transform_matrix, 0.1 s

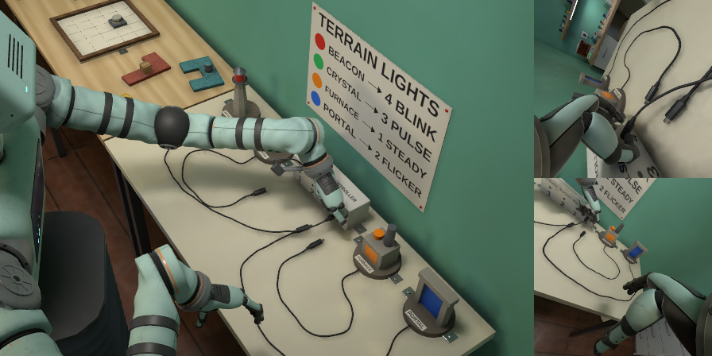R 419 -207 127, 0 0 -100, 100 0 0, 81, tips 13 -10 103, 18 89 104, 3 90 105. L 687 66 36, 23 8 -97, -33 94 0, 14, tips 15 -21 91, 14 -58 92, 5 -37 61. Base. Camera 379 -807 1110, 12 68 -72, 99 -17 0
right matrix: 0.001 1.000 -0.002 0.419 1.000 -0.001 -0.001 -0.207 -0.001 -0.002 -1.000 0.127; gripper: 0.081; thumb: 0.013 -0.010 0.103; index: 0.018 0.089 0.104; middle: 0.003 0.090 0.105
left matrix: -0.914 -0.331 0.234 0.687 -0.321 0.944 0.082 0.066 -0.248 0.000 -0.969 0.036; gripper: 0.014; thumb: 0.015 -0.021 0.091; index: 0.014 -0.058 0.092; middle: 0.005 -0.037 0.061
base: 0.000 0.000 0.000

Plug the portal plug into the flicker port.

left matrix: -0.917 -0.319 0.237 0.668 -0.310 0.948 0.079 0.064 -0.250 -0.001 -0.968 0.048; gripper: 0.012; thumb: 0.014 -0.022 0.091; index: 0.014 -0.057 0.092
